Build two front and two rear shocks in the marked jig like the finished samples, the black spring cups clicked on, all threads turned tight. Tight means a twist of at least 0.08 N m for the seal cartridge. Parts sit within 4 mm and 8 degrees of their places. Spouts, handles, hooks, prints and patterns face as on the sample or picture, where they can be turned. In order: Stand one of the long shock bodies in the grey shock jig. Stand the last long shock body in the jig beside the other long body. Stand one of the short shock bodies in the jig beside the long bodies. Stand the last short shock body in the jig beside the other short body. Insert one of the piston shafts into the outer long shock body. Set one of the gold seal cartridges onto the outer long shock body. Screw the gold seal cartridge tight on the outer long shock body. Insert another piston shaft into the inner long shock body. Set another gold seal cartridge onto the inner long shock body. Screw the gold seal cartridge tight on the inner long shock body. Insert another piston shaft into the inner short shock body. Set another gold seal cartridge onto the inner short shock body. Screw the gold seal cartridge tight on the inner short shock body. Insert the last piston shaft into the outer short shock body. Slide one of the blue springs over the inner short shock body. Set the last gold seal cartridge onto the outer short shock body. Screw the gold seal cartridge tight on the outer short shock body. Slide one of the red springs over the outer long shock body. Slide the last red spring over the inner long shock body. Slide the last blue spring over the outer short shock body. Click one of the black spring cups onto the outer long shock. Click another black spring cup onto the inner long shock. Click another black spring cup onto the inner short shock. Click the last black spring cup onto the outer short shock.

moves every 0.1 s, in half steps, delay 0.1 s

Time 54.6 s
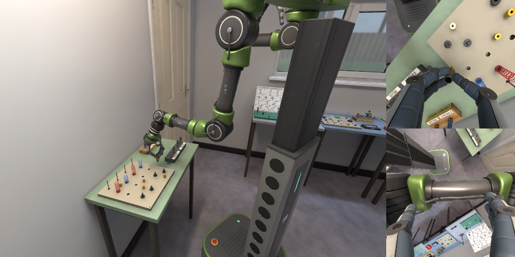C526 R599475527500600500437500578126t500425646i512574647m488574647e568497568 L449651474509599505411511456005t500511644i512489646m488489645e530585428

L565510612
L558512600
L549514584502498499500
L535512559
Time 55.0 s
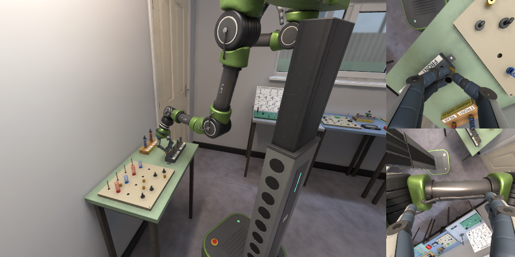C526 R599475527500600500437500578126t500425646i512574647m488574647e568497568 L460653494510599505411511455005t500511644i512489646m488489645e527585434

L523512537
L511508518
hold
hold
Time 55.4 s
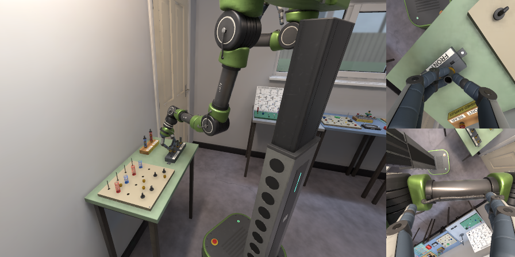C526 R599475527500600500437500578126t500425646i512574647m488574647e568497568 L463655500510599505412511455005t500511644i512489646m488489645e526584438

hold
hold
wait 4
L504506493499500502500
L506510490
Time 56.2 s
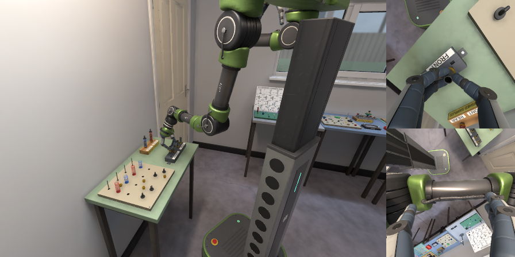C526 R599475527500600500437500578126t500425646i512574647m488574647e568497568 L463655500510599505412511455005t500511644i512489646m488489645e526584438

L507516488499500504500
L506516490
L504516493
L503514495
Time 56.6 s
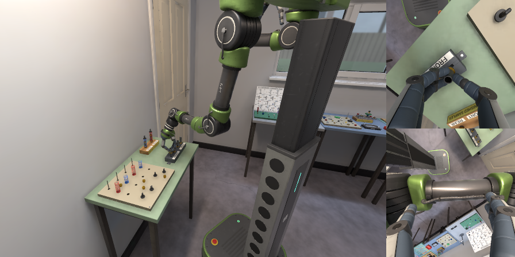C526 R599475527500600500437500578126t500425646i512574647m488574647e568497568 L464658499508600505411509455005t500511644i512489646m488489645e527584436

L501512498
L501512498
L501512498
L501514498
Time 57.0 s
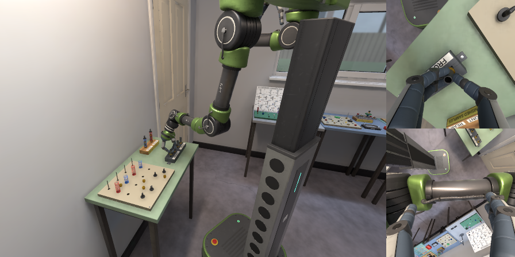C526 R599475527500600500437500578126t500425646i512574647m488574647e568497568 L464660498508600505411509455005t500511644i512489646m488489645e527584437

L501514498
L499514498
hold
hold
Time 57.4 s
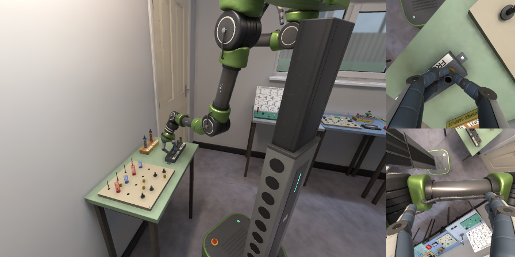C526 R599475527500600500437500578126t500425646i512574647m488574647e568497568 L464663498508600505411509455005t500511644i512489646m488489645e527584437

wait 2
Lt500497499i500503499m500502499
L502500499t500499500i500501500m500501500
Lt500502500i500498500m500499500
Lt500503500i500497500m500497500
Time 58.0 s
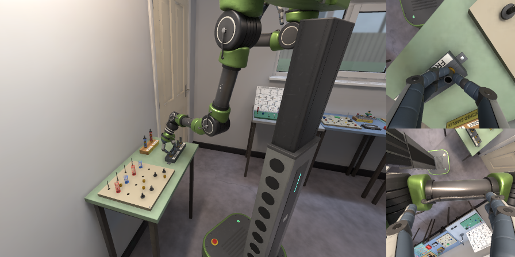C526 R599475527500600500437500578126t500425646i512574647m488574647e568497568 L464664498508600505411509455005t500511645i512489646m488488646e527584437

L501492498t500503500i500496500m500496500
L501480498t500502500i500497500m500497500
L501456498t500502500i500498500
L501432498t500502500i500498500
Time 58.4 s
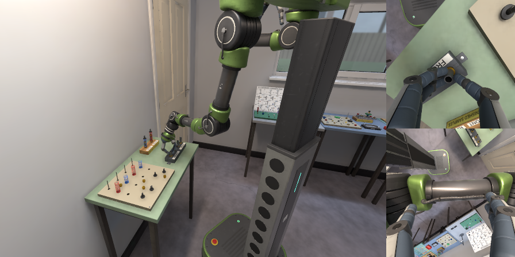C526 R599475527500600500437500578126t500425646i512574647m488574647e568497568 L464663498508600505411509455012t500515645i512486646m488485646e527584437

L483422492t500502500
L450432479500502500500t500502501m500499501
L416454468t500497501i500504501m500503501
L391476460
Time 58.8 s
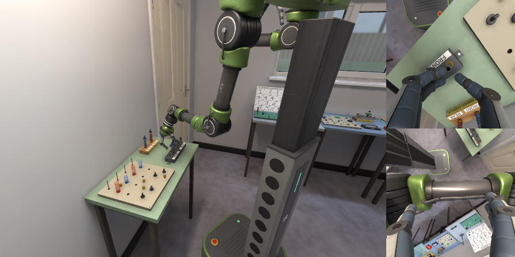C526 R599475527500600500437500578126t500425646i512574647m488574647e568497568 L463652498508600505411509455015t500517645i512484646m488484646e527584436

L382490459499502498500t500498500i500501500m500501500
L379500455t500494498i500504498m500504499
L379502455500502500500t500499500i500501500m500502500
L379506455500502500500i500501500
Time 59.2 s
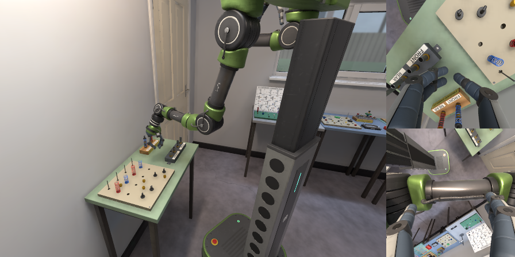C526 R599475527500600500437500578126t500425646i512574647m488574647e568497568 L444648491509599505411510456010t500514646i512487647m488486647e518582440

L384508456
L386512458501502502500
L397516461501502502500
L414520466
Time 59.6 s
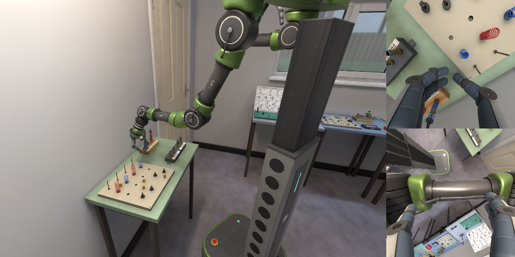C526 R599475527500600500437500578126t500425646i512574647m488574647e568497568 L421650483510599505410511457008t500513646i512488646m488488647e504577443

L437520476500502500500
L462518484
L481512493
L495506495
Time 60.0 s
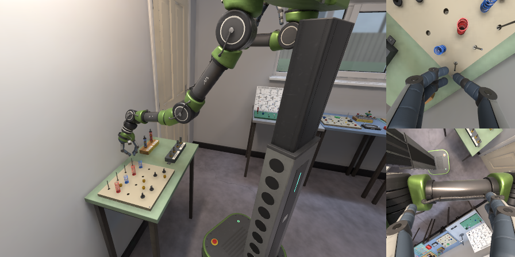C526 R598475527500600500437500578126t500425646i512574647m488574647e568497568 L408654478510599505410511458008t500513646i512488646m488488647e492571446

hold
hold
hold
hold
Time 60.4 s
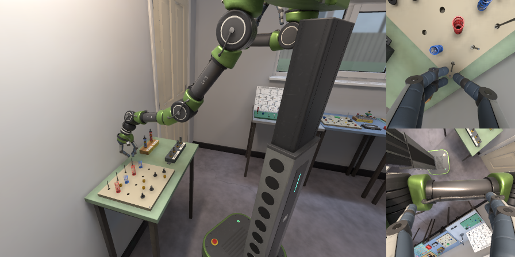C526 R599475527500600500437500578126t500425646i512574647m488574647e568497568 L407655478510599505410511458008t500513646i512488646m488488647e491570446

hold
hold
L504498499
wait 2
L502504499
L499516502
L499526504
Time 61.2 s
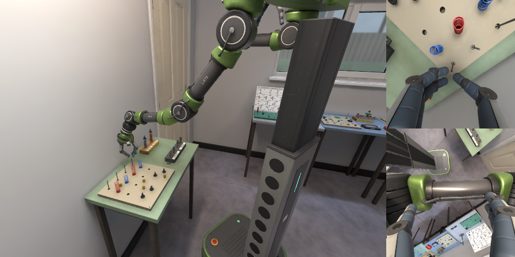C526 R599475527500600500437500578126t500425646i512574647m488574647e568497568 L407655478510599505410511458008t500513646i512488646m488488647e491570446

L499532504
L501528502
L502520499
Lt500494500i500505500m500505500
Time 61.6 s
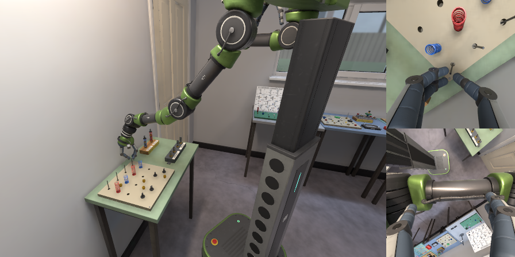C526 R598475527500600500437500578126t500425646i512574647m488574647e568497568 L406661479510599505410511458008t500513646i512488646m488488647e487568448

hold
Lt500494500m500505500
Lt500496500i500505500m500505500
Lt500497498i500502499m500502499
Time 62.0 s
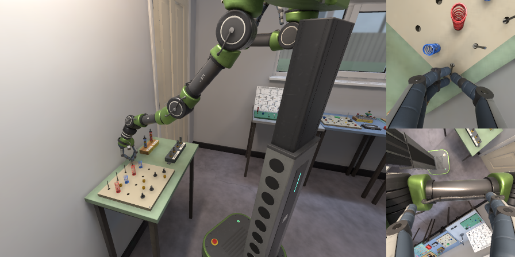C526 R599475527500600500437500578126t500425646i512574647m488574647e568497568 L406662479510599505410511458000t500508646i512492647m488492647e487567448

hold
Lt500497499i500503499m500501499
hold
hold
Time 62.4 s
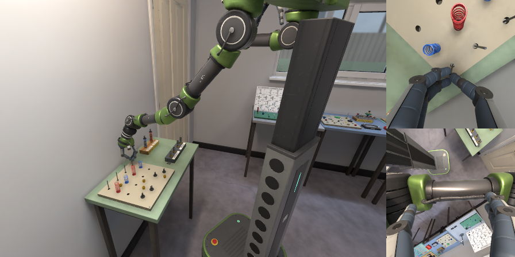C526 R598475527500600500437500578126t500425646i512574647m488574647e568497568 L406662479510599505410511458000t500506645i512492647m488495646e487567448

hold
L504486499
L504468499
L504440499
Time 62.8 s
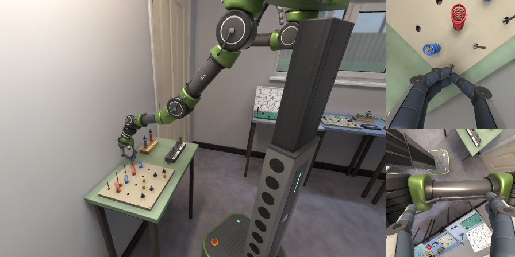C526 R598475527500600500437500578126t500425646i512574647m488574647e568497568 L406662479510599505410511458000t500506646i512492647m488495646e487567448

L507418502
L529410521
L552418545
L577436567
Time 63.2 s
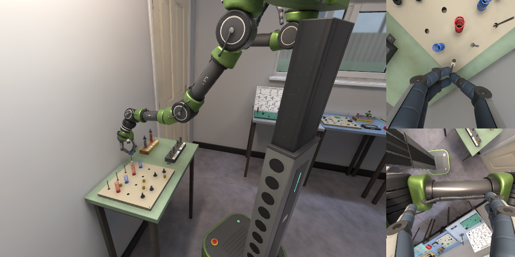C526 R598475527500600500437500578126t500425646i512574647m488574647e568497568 L407650480510599505410511458000t500506646i512493647m488495646e493572446

L589454579
L597468585
L597474587
L597478587
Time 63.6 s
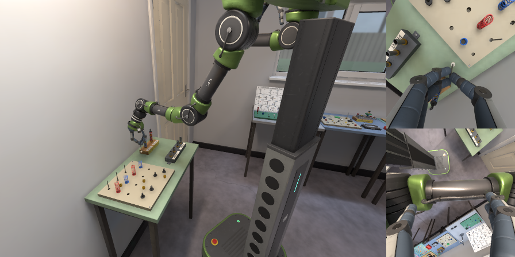C526 R599475527500600500437500578126t500425646i512574647m488574647e568497568 L421641492509599505410510458000t500506646i512493647m488495646e503576447

L597482585
L597484585
L597486587
L597488587
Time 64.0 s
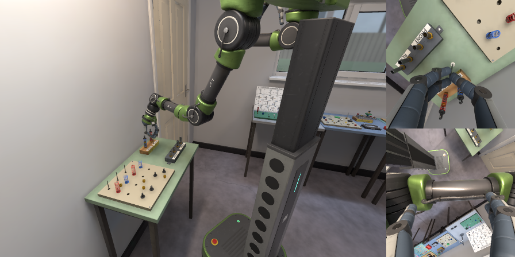C526 R599475527500600500437500578126t500425646i512574647m488574647e568497568 L438637508509599504410510458000t500506646i512492647m488495646e510577451

L598490589
L595492587
L595494587
L595496585
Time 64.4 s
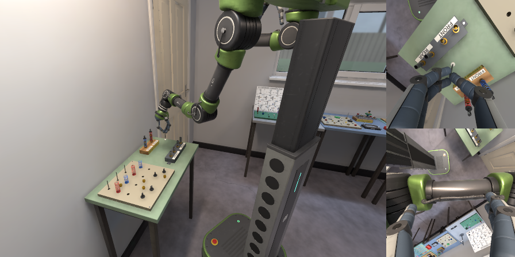C526 R599475527500600500437500578126t500425646i512574647m488574647e568497568 L455636524509599504410510458000t500506646i512493647m488495646e514576457

L591500580
L580502571
L566504558
L546506539
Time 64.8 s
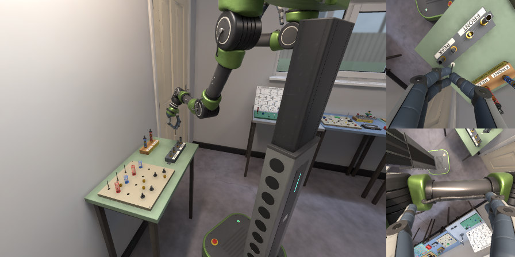C526 R599475527500600500437500578126t500425646i512574647m488574647e568497568 L470636538509599504410510458000t500506646i512493647m488495646e518574465

L529508523
L515506510
L505502503
hold
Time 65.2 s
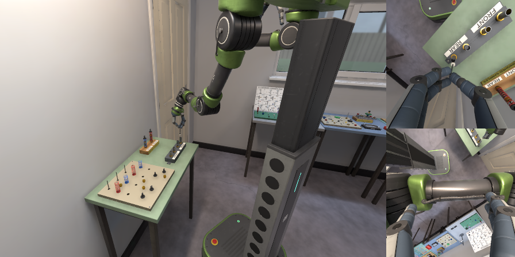C526 R599475528500600500437500578126t500425646i512574647m488574647e568497568 L477637544510599504410511458000t500506646i512493647m488495646e519572469

hold
hold
hold
hold
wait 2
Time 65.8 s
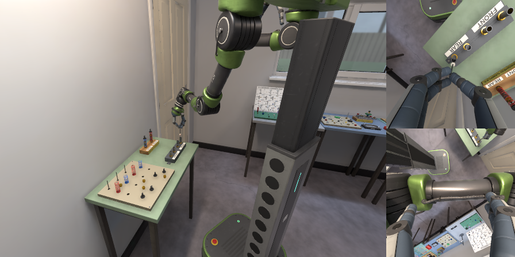C526 R599475527500600500437500578126t500425646i512574647m488574647e568497568 L477637544510599505410511458000t500506646i512493647m488495646e519572469

L503504495500498500500
L504508493
L504512491499498498500
L502512491499500498500
L500514494
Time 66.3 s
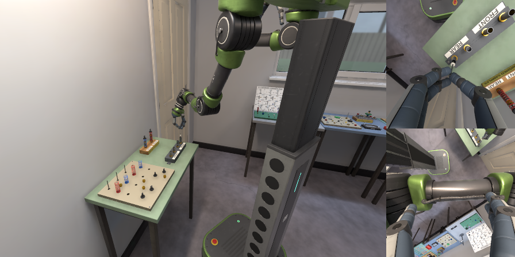C526 R599475527500600500437500578126t500425646i512574647m488574647e568497568 L477639544510599504410511457000t500506646i512493647m488495646e519572468

L501514496
L501514498
L501514498
L501518498
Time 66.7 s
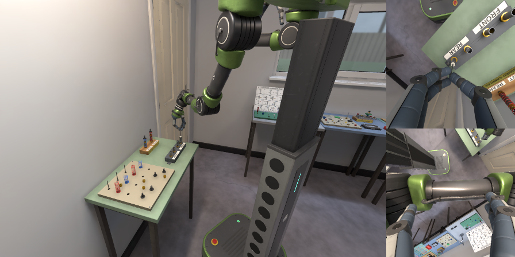C526 R599475527500600500437500578126t500425646i512574647m488574647e568497568 L477641543511599504410512457000t500506646i512493647m488495646e519572468

L501520498
L499524498
L499526498
L499526496
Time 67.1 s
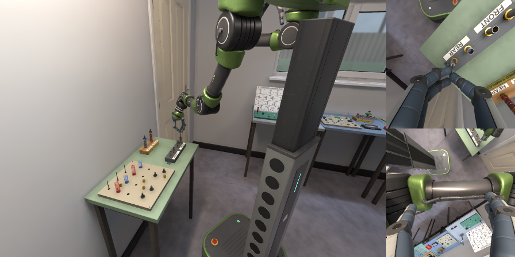C526 R599475527500600500437500578126t500425646i512574647m488574647e568497568 L477646543511599504410512458000t500506646i512493647m488495646e519572469

L501520498
L501512498
hold
hold
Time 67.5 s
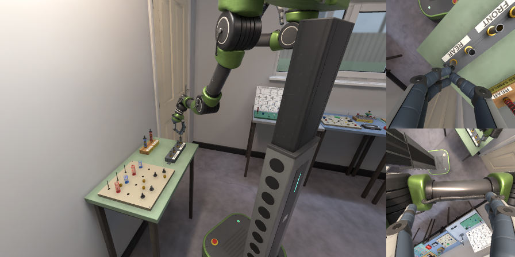C526 R599475527500600500437500578126t500425646i512574647m488574647e568497568 L477649543511599504410512457000t500506646i512493647m488495646e519571470

hold
Lt500499499i500501499
L499500498t500499500i500501500m500501500
Lt500502500i500498500m500498500
Lt500503500i500497500m500497500
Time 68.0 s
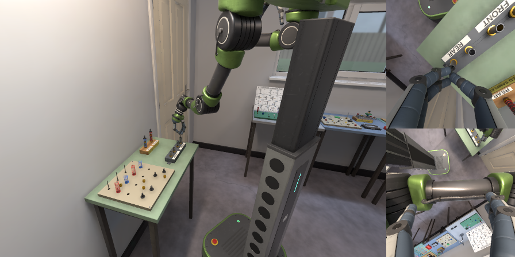C526 R599475527500600500437500578126t500425646i512574647m488574647e568497568 L477649543511599504410512457000t500506646i512492647m488495646e519571470

L501490498t500505500i500496500m500495500
L501476498t500508500i500493500m500492500
L501454496i500496500m500494501
L501428496
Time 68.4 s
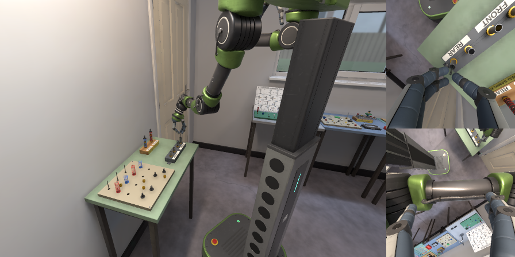C526 R599475527500600500437500578126t500425646i512574647m488574647e568497568 L477647543511599504410512457007t500512646i512487647m488489646e519571470

L496426470
L488448429m500499500
L481480391t500503500i500497500m500496500
L478500371
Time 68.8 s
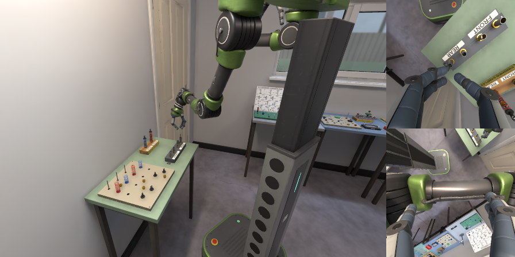C526 R599475528500600500437500578126t500425646i512574647m488574647e568497568 L477637539510599505410511458012t500515646i512486647m488487647e520575464

L476512365t500503500
L476518365
L477520367
L477522369
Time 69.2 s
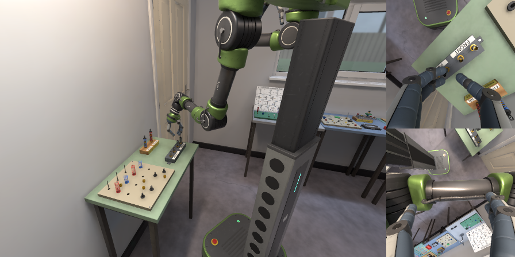C526 R599475527500600500437500578126t500425646i512574647m488574647e568497568 L472639514511599505410512458018t500519646i512483647m488483647e525582446

L478524371
L478528371
L478530371
L478534371
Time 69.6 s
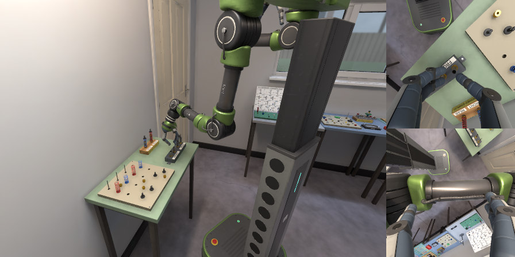C526 R599475527500600500437500578126t500425646i512574647m488574647e568497568 L468643491511599505410512458019t500519646i512483647m488483647e531585431

L478536371
L479540373
L480546379499500502500
L482552385
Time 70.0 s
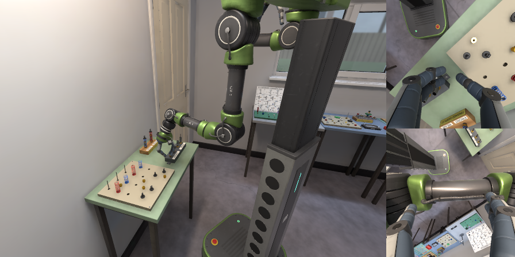C526 R599475527500600500437500578126t500425646i512574647m488574647e568497568 L464650469511599505410512458019t500519646i512483647m488483647e540586421

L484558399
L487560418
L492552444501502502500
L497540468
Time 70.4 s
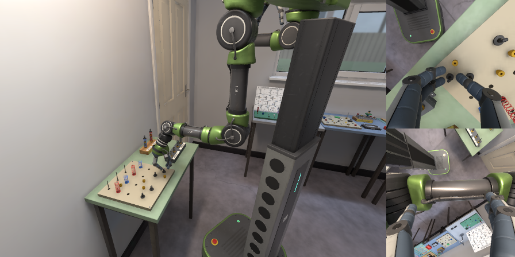C526 R599475527500600500437500578126t500425646i512574647m488574647e568497568 L461660452511599504410512458019t500519646i512483647m488483647e546585419

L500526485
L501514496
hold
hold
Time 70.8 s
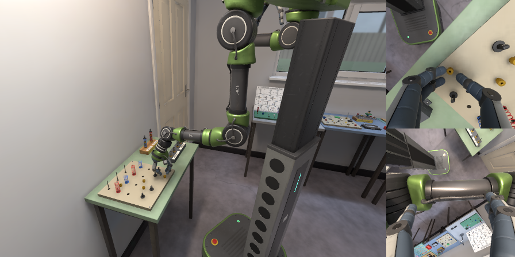C526 R599475527500600500437500578126t500425646i512574647m488574647e568497568 L461665450510599505410511458019t500519646i512483647m488483647e547585419

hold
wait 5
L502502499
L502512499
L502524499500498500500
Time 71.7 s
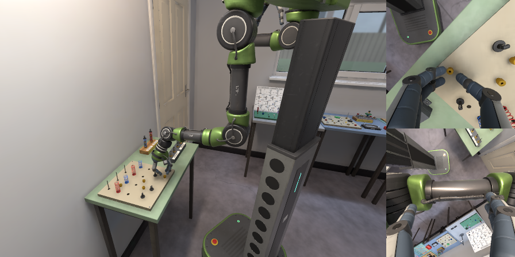C526 R599475527500600500437500578126t500425646i512574647m488574647e568497568 L461665450510599505410511458019t500519646i512483647m488483647e547585419

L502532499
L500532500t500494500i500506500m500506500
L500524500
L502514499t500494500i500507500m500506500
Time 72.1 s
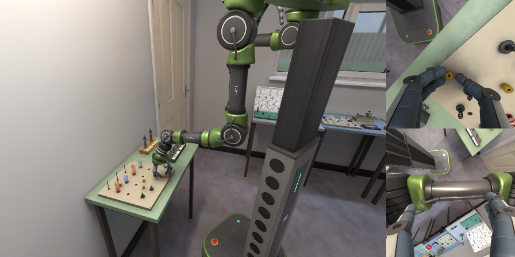C526 R599475527500600500437500578126t500425646i512574647m488574647e568497568 L461670450510599505410511457014t500516646i512485647m488485647e545585420

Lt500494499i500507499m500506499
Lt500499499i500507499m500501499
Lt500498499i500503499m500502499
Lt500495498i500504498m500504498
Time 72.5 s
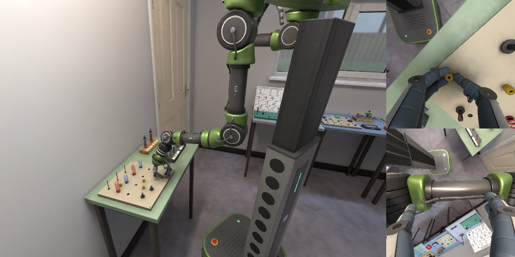C526 R599475527500600500437500578126t500425646i512574647m488574647e568497568 L460671450510599505410511458007t500513646i512490648m488488647e545585420

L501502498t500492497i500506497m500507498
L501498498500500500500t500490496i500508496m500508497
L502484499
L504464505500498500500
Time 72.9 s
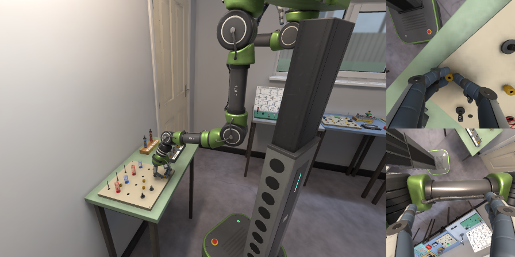C526 R599475527500600500437500578126t500425646i512574647m488574647e568497568 L460671450510599505410511458005t500512645i512491647m488490646e545585420

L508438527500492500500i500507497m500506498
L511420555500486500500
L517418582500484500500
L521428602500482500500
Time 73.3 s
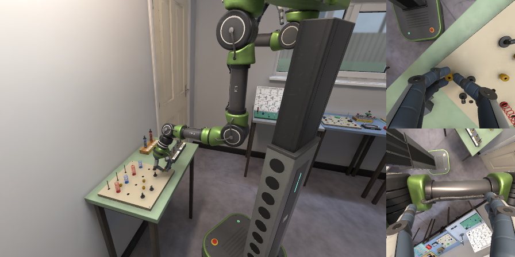C526 R599475527500600500437500578126t500425646i512574647m488574647e568497568 L461663454510599505412511454004t500512645i512491647m488490646e545585419

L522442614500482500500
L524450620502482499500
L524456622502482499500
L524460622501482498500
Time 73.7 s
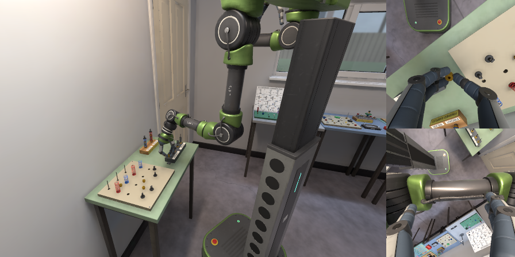C526 R599475527500600500437500578126t500425646i512574647m488574647e568497568 L465650476508599506418510444004t500512645i512491647m488490646e539586422

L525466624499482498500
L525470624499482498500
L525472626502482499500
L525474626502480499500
